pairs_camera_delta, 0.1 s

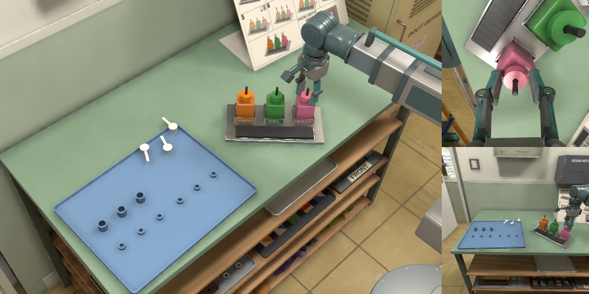R 241 -147 1517, -1 63 78, -64 -60 48, 40. Base. Camera 1184, 1 -63 -77

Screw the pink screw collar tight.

position x=+0 y=+0 z=+0 rotation rx=+0.3 ry=-21.5 rz=-26.3
